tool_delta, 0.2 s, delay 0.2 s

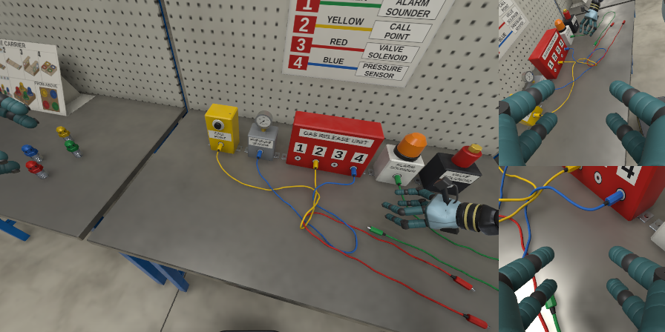R 405 508 313, -48 64 60, 78 1 62, 50, tips 19 -33 131, 19 33 131, -19 34 131, -19 -34 131. L -307 177 209, 87 46 18, 0 36 -93, 51, tips 19 33 131, 19 -33 131, -19 -33 131, -19 33 131. Base. Head 0 48. Camera 1457, 0 74 67, 100 0 0

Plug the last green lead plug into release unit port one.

R484457498530512477501t500500500i500500500m500501500r500500500 L500500500500500500501t500500500i500500500m500500500r500500500 B500500500
